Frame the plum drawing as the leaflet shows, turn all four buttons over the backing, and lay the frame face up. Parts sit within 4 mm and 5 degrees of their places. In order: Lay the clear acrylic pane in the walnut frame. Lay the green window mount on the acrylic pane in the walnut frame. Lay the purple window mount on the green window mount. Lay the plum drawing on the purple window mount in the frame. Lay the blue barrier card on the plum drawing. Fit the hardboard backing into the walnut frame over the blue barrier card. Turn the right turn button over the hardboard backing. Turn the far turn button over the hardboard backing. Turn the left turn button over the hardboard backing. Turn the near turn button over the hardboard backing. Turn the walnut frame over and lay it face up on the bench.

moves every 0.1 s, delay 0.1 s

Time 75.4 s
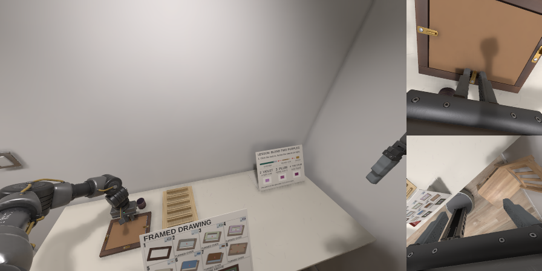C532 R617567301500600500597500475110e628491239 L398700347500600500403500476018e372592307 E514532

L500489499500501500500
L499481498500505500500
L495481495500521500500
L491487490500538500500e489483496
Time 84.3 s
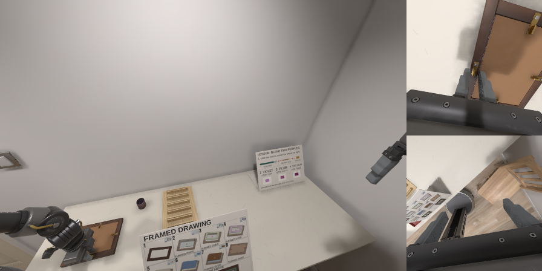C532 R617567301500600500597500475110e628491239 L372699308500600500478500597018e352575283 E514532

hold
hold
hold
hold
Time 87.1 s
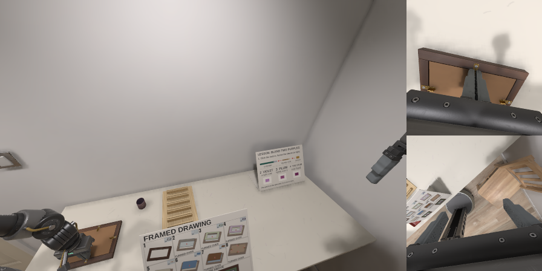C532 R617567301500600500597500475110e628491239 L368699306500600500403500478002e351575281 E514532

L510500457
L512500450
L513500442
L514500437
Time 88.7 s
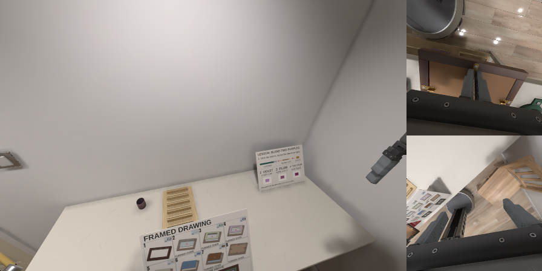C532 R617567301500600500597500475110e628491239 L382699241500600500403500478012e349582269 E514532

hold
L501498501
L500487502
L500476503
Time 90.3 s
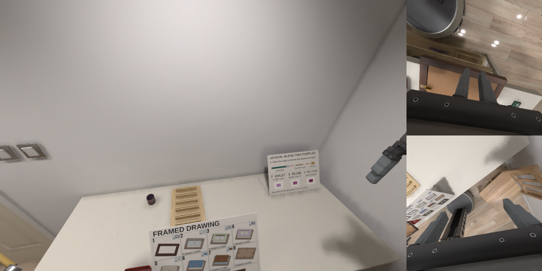C532 R616567301500600500597500475110e628491236 L382692242500600500403500478018e348576272 E514532

R500499501 B499500566
R500499500 B499500573
B500500578
B500500581
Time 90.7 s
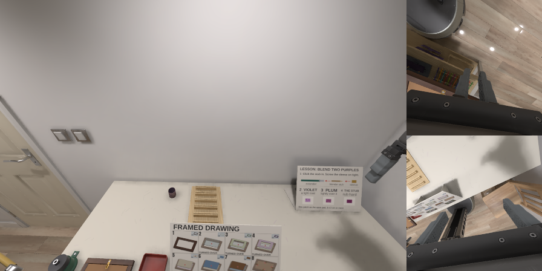C532 R616567301500600500597500475110e628491236 L382692242500600500403500478018e349576273 E514532

R499500501 L499500500 B499500583
L500500500500499500500 B499500584
B499500583
B499500582
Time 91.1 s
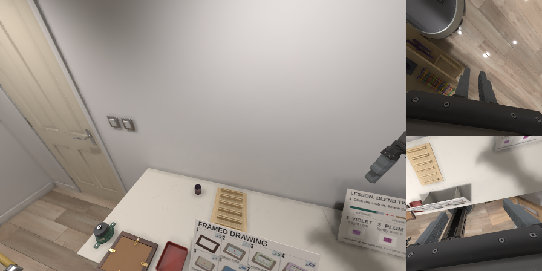C532 R616567301500600500597500475110e628491235 L382692241500600500403500477018e349576273 E514532

B499500579
B499501575
B499501568
B499501560
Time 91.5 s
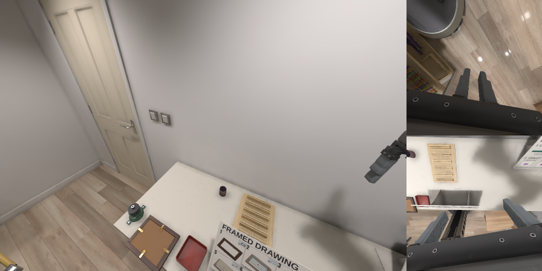C532 R616567301500600500597500475110e628491236 L382693241500600500403500477018e349576273 E514532

B499501552
R501500498 B499501543
B499501534
B499501524
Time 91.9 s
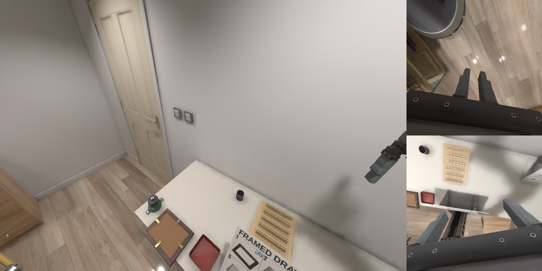C532 R616567301500600500597500475110e628491238 L383693241500600500403500477018e348576271 E514532

L500499501500501500500 B499501513
R502500499
hold
L501500500
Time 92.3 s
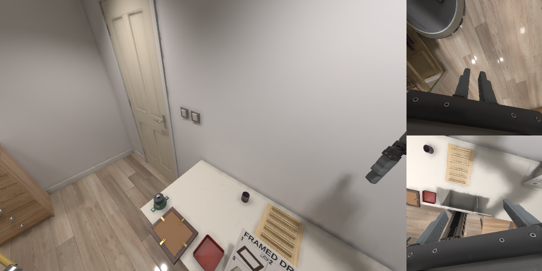C532 R617567301500600500597500475110e628491239 L382692242500600500403500478018e348576269 E514532

hold
hold
hold
L506498516507515500526 B500500500
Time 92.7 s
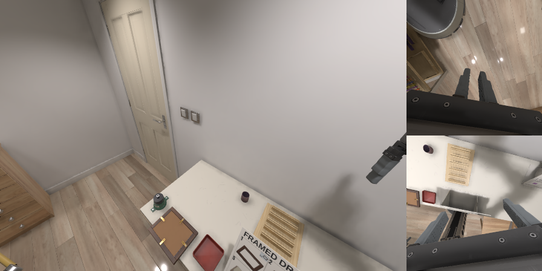C532 R617567301500600500597500475110e628491239 L382692242500600500403500478018e347576269 E514532

L512496532513530499500
L516495543518540499500
L517495543518541498500
L519495542518541497500
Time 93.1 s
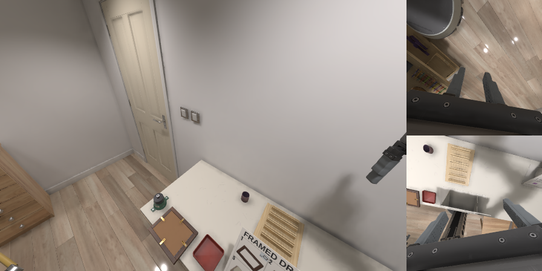C532 R617567301500600500597500475110e628491239 L387691253504599516401502516043e347577269 E514532

L519495541517541496500
L520496538516541495500
L522496538516542494500
L523497536516542493500
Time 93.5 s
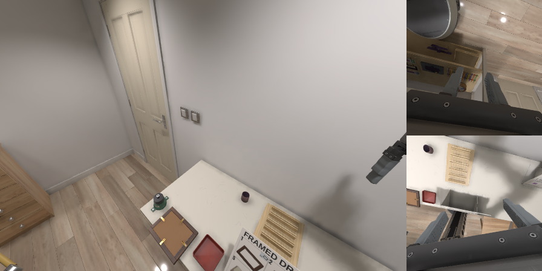C532 R617567301500600500597500475110e628491239 L394690269523593530424498565044e348576269 E514532

L523497535517541493500
L523497532517540493500
L524497531519540493500
L524498530520539493500
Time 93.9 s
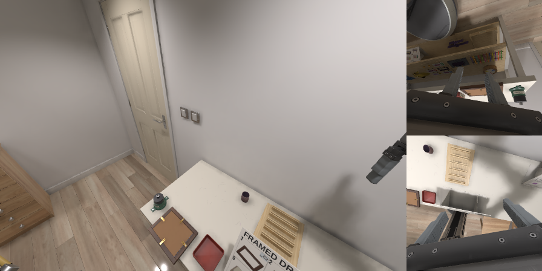C532 R617567301500600500597500475110e628491239 L403688282548582530468485593044e348574271 E514532

L525499528522537492500
L525500527524536491500
L526500526527534491500e509521514
L526501525529531491500
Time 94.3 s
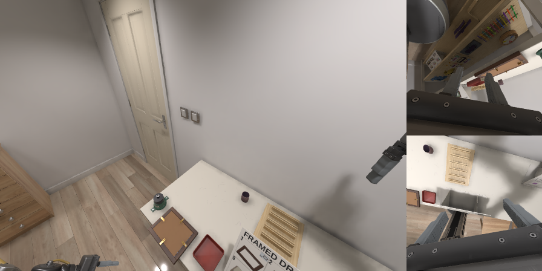C532 R617567301500600500597500475110e628491239 L413688293570568523512457590044e349578274 E514532

L526501524532528490500
L525503523535523489500
L526505522538517487500
L527507522540508485500
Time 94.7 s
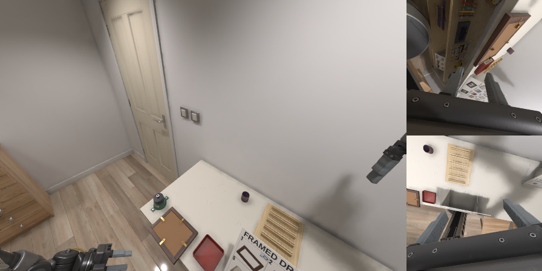C532 R617567301500600500597500475110e628491239 L423689302586547521530422555044e354588279 E514532

L527509522539498484500
L527512522534485484500
L527517522528474484500
L525525522518464489500
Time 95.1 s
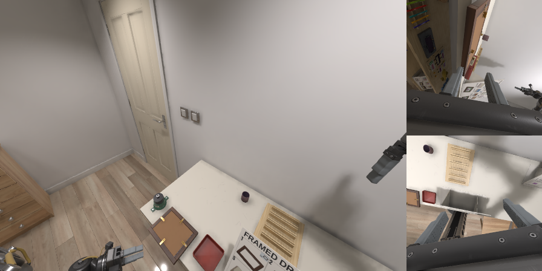C532 R617567301500600500597500475110e628491238 L433693311590514541510401511044e367614273 E514532

L521532521510459493500
L511524515503470497500
hold
hold
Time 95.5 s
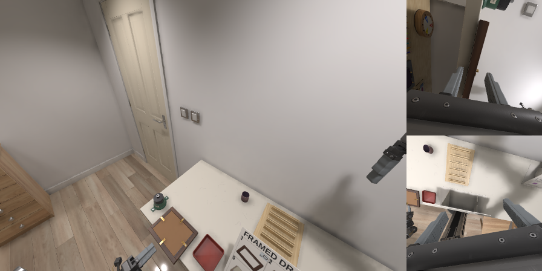C532 R617567301500600500597500475110e627491239 L440702318566499575500400499044e391640255 E514532

hold
hold
hold
hold
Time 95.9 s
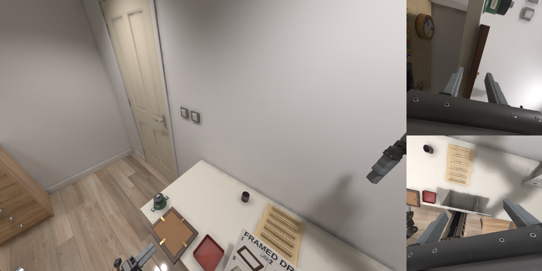C532 R617566301500600500597500475110e628491239 L440702318565500576500400500044e393641253 E514532

L501499500
hold
hold
hold
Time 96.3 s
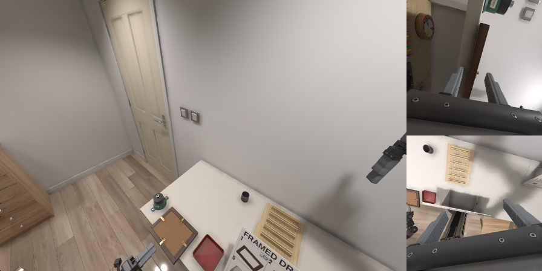C532 R617567301500600500597500475110e627491239 L440702318565500576500400500044e392640254 E514532

hold
hold
L510500511500499500500
L517501521
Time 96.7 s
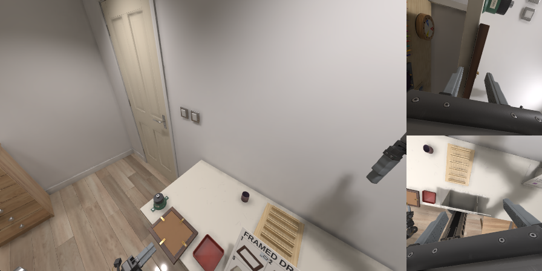C532 R617567301500600500597500475110e628491239 L440702318565500576500400500044e392640254 E514532

L517500521
L510500512499500501460
L504500504499500501460
L501500501500500500460
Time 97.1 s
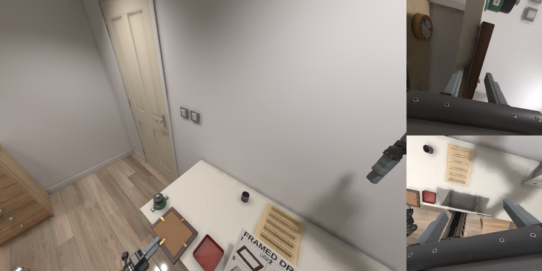C532 R617567301500600500597500475110e627491238 L446702324564501576500400500035e394641258 E514532

L500500500500500500472
hold
L500500500500500500500
L500499500
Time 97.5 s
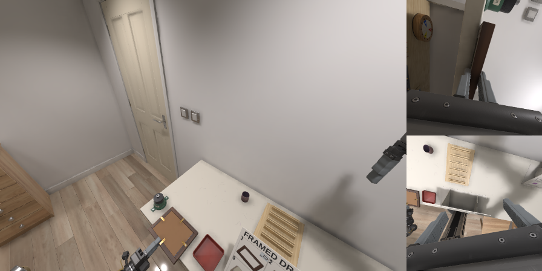C532 R617567301500600500597500475110e628491239 L446702325564500577500400500016e394641258 E514532

L500496500
L500491500
L500482500
L501474500
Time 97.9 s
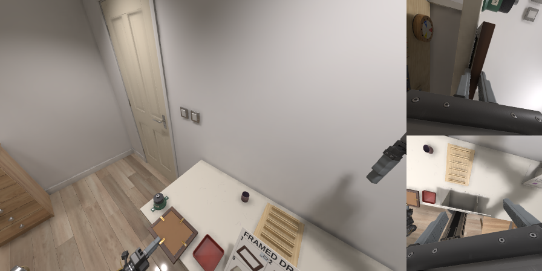C532 R617567301500600500597500475110e628491239 L446701325564501577501400501016e391639259 E514532

L504467501498500496500
L508464503494500491500
L510463504487500481500
L511466504480500473500
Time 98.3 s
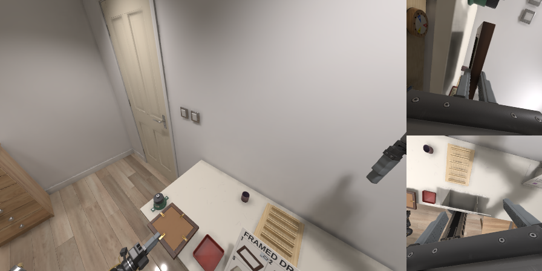C532 R617567301500600500597500475110e628491239 L448689326564502577495400507016e381631263 E514532

L511470504475500467500
L511475504473500466500
L510481504472500464500
L510487503471500463500
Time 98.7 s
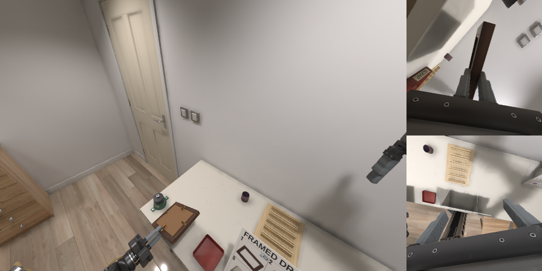C532 R617567301500600500597500475110e628491239 L452678327564501577456419538016e374626264 E514532

L511492504470500461500
L511496504469500461500
L511498504468500460500
L510500503467499460500e506505496
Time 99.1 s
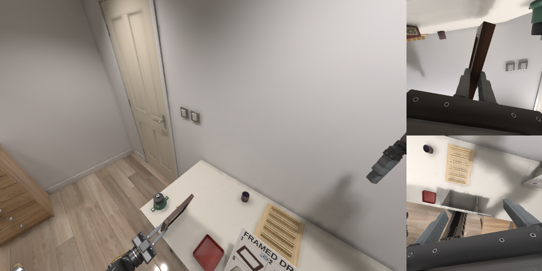C532 R617567301500600500597500475110e628491239 L456676329564501577427472562016e374626263 E514532

L510500504464498462500
L510501504461497464500
L510502504459496466500
L510502503457494465500
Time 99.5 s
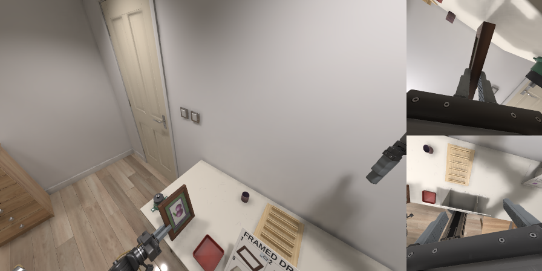C532 R617567301500600500597500475110e628491239 L460677330563509577427540555016e374627262 E514532

L510502503457492465500
L510502503457489464500e497496504
L510502503458486465500
L509501503460485467500
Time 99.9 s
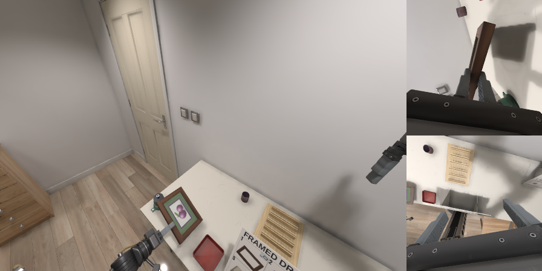C532 R617567301500600500597500475110e628491239 L463678332561526575454588508016e373625262 E514532

L507500502473489477500
hold
hold
hold
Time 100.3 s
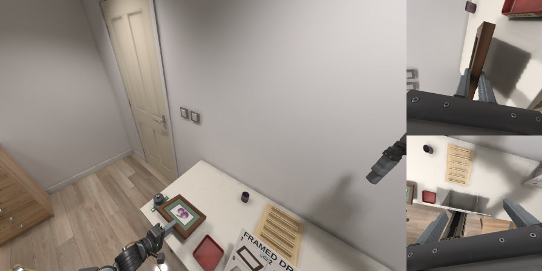C532 R617567301500600500597500475110e628491239 L466679333560534573478594474016e373625263 E514532

L499503498491501507500
L498507496483501514500
L497506497486501513500
L499506498
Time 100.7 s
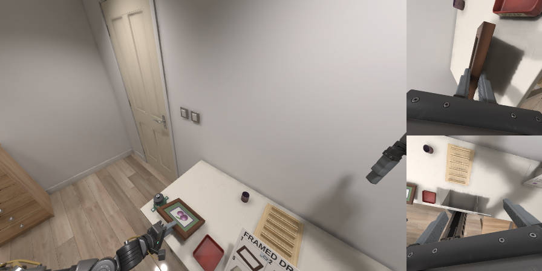C532 R617567301500600500597500475110e628491239 L465681332555551566467586460016e371622267 E514532

L500504499
L500503500499500500528
hold
hold
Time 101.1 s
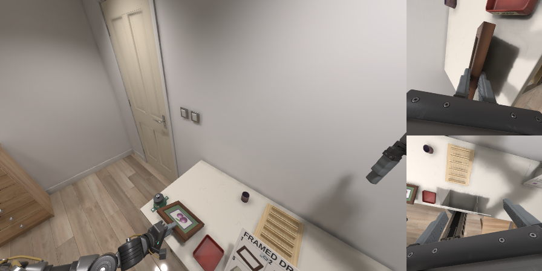C532 R617567301500600500597500475110e628491239 L465683332554555564465584458020e371621269 E514532

hold
hold
hold
L500501499
L497508496
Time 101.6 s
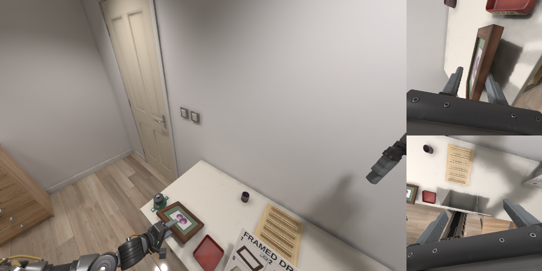C532 R617567301500600500597500475110e628491239 L465683332554555564465584458044e371621269 E514532

L494517492
L493525490
L493528490
L493524492e505507495
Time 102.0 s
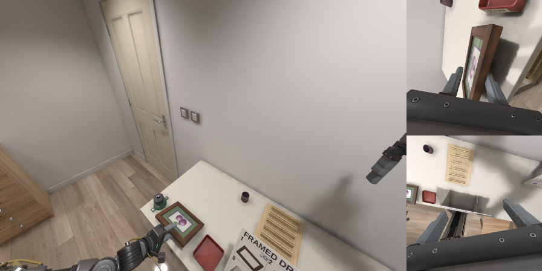C532 R617567301500600500597500475110e628491239 L463688329554555564465584458044e371622266 E514532

L493518492e502504496
L492509492e498500496
L491503488e495496493
L486498484e490491491
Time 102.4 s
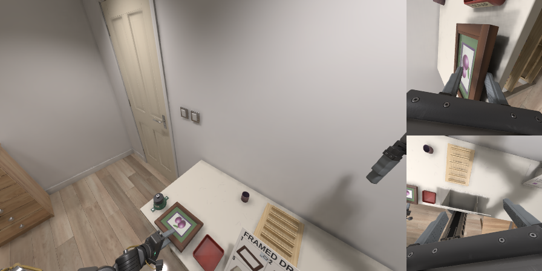C532 R617567301500600500597500475110e628491239 L461695326554554564465584458044e372624264 E514532

L483493479500500500516e486487489
L478484473e479479487
L474473469e473471487
L475459471e470463491
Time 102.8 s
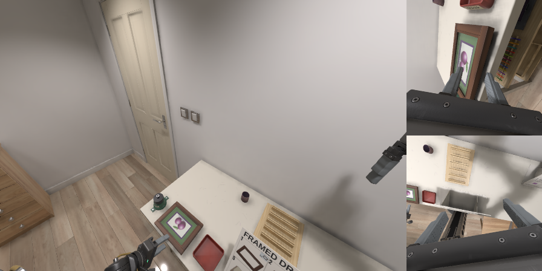C532 R617567301500600500597500475110e628491239 L454693319554555564465584458048e367619260 E514532

L481452477e473461496
L489464487e484473500
L496483495
hold
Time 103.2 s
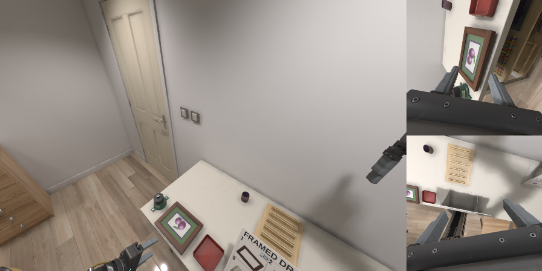C532 R617567301500600500597500475110e628491239 L447678310554555564465584458060e357606258 E514532

hold
hold
hold
hold
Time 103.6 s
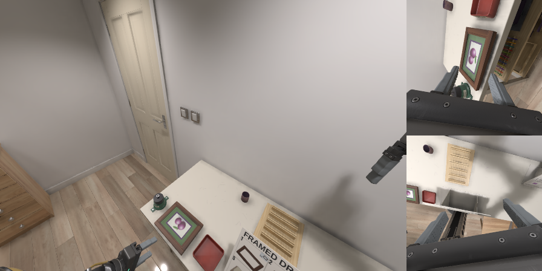C532 R617567301500600500597500475110e628491239 L446677309554555564465584458060e357605258 E514532

L500500500
hold
hold
hold
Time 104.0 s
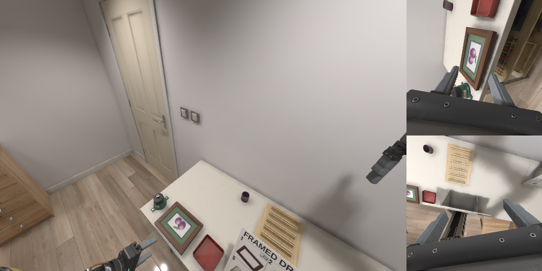C532 R617567301500600500597500475110e628491239 L446677309554555564465584458060e357605258 E514532

hold
hold
hold
hold
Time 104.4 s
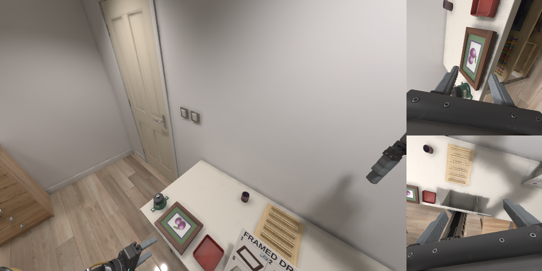C532 R617567301500600500597500475110e628491239 L446677310554555564465584458060e357605258 E514532

done
